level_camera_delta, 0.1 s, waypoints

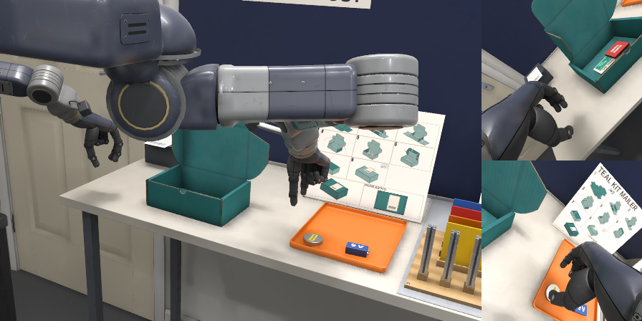R 148 436 1024, 0 100 0, 44 0 90, 30, tips 15 16 124, 15 78 125, 6 43 74, -10 40 66, -21 39 60. L -317 430 1182, 5 100 7, -67 9 -74, 34, tips 15 -22 125, 24 -71 125, 6 -71 125, -10 -40 66, -21 -39 60. Base. Camera 1344, 2 33 94, 100 -5 0

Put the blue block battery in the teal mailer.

R567515465500493500495t500503500i500496500m500500500r500500500l500501500 L500500500500502500501t500500500i500500500m500500500r500500500l500500500 B500500500
